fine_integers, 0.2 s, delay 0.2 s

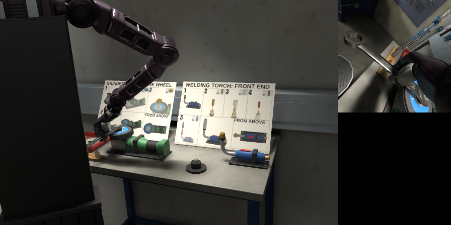R 279 -188 98, -1 -1 -100, 66 75 -2, 3, tips 12 30 104, 17 47 105, 4 44 104, -10 43 103, -23 52 92. Base. Camera -940 -122 550, 92 -27 -29, -30 -95 -7
27854,-18791,9831,-11105,-29300,230,258,1245,3024,10352,1744,4651,10452,382,4432,10423,-1043,4311,10279,-2319,5239,9170,0,0,0

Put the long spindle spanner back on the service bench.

26690,-18153,9902,-11126,-29296,230,0,1245,3624,10252,1739,4374,10441,389,4466,10408,-1041,4056,10125,-2304,5149,9152,9,17,1
